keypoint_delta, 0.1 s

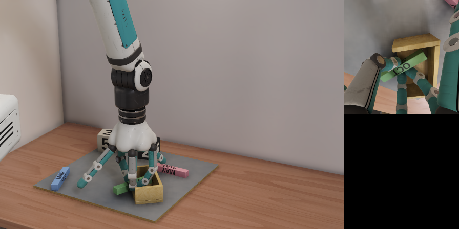R -84 586 1169, 0 100 -1, 62 0 -79, 14, tips 0 -16 147, 110 -35 132, 8 12 146, -8 12 147, -112 -36 130. Base. Camera 618, 0 34 94, 100 -1 0

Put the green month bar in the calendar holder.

R500495500507500488491500511t500511493i494502505m496493496r505492495l506502505 B500500500
